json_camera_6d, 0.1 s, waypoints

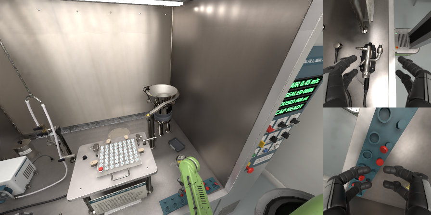R 163 469 758, 13 76 64, -76 -33 56, 24, tips 18 -20 130, 18 20 130, -18 20 130, -18 -20 130. L -539 504 497, 47 65 60, 35 48 -80, 94, tips 19 55 146, 18 -55 147, -18 -55 146, -18 55 146. Base. Head -21 31. Camera 844, 0 -86 -52
{"right": {"position": [0.163, 0.469, 0.758], "rotation": [-0.638, 0.558, -0.531, -0.758, -0.334, 0.560], "gripper": 0.024, "thumb": [0.018, -0.020, 0.130], "index": [0.018, 0.020, 0.130], "middle": [-0.018, 0.020, 0.130], "ring": [-0.018, -0.020, 0.130]}, "left": {"position": [-0.539, 0.504, 0.497], "rotation": [0.810, -0.586, 0.005, 0.353, 0.480, -0.803], "gripper": 0.094, "thumb": [0.019, 0.055, 0.146], "index": [0.018, -0.055, 0.147], "middle": [-0.018, -0.055, 0.146], "ring": [-0.018, 0.055, 0.146]}, "base": [0.000, 0.000, 0.000], "head": [-0.367, 0.540]}

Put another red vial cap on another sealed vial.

{"right": {"position": [0.159, 0.470, 0.767], "rotation": [-0.635, 0.565, -0.527, -0.760, -0.332, 0.559], "gripper": 0.025, "thumb": [0.018, -0.021, 0.130], "index": [0.018, 0.020, 0.130], "middle": [-0.018, 0.019, 0.131], "ring": [-0.018, -0.019, 0.131]}, "left": {"position": [-0.539, 0.504, 0.497], "rotation": [0.810, -0.587, 0.005, 0.352, 0.480, -0.803], "gripper": 0.094, "thumb": [0.019, 0.055, 0.146], "index": [0.018, -0.055, 0.147], "middle": [-0.018, -0.056, 0.147], "ring": [-0.018, 0.055, 0.146]}, "base": [0.000, 0.000, 0.000], "head": [-0.365, 0.541]}
